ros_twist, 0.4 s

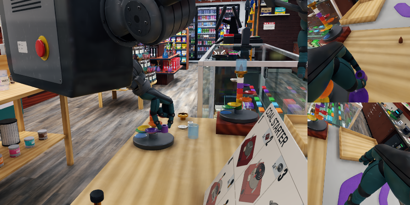R 404 -399 339, 0 0 -100, 100 0 0, 96, tips 15 -12 123, 21 106 124, 4 106 125, -13 107 122. L 329 7 128, -7 -19 -98, -95 31 0, 9, tips 15 -29 124, 15 -63 125, 7 -44 64, -10 -42 57. Base. Camera -326 -595 437, 69 68 -25, 70 -71 -2

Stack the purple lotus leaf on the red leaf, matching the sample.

right_twist: {linear: {x: 0.000, y: 0.000, z: 0.000}, angular: {x: 0.00, y: 0.00, z: 0.00}}
right_gripper: {position: 0.096}
right_thumb: {thumb_x: 0.000, thumb_y: 0.000, thumb_z: 0.000}
right_index: {index_x: 0.000, index_y: 0.000, index_z: 0.000}
right_middle: {middle_x: 0.000, middle_y: 0.000, middle_z: 0.000}
right_ring: {ring_x: 0.000, ring_y: 0.000, ring_z: 0.000}
left_twist: {linear: {x: 0.017, y: 0.027, z: 0.095}, angular: {x: 0.02, y: 0.01, z: -1.07}}
left_gripper: {position: 0.000}
left_thumb: {thumb_x: 0.000, thumb_y: 0.000, thumb_z: 0.000}
left_index: {index_x: 0.000, index_y: 0.000, index_z: 0.000}
left_middle: {middle_x: 0.000, middle_y: 0.000, middle_z: 0.000}
left_ring: {ring_x: 0.000, ring_y: 0.000, ring_z: 0.000}
cmd_vel: {linear: {x: 0.000, y: 0.000}, angular: {z: 0.000}}
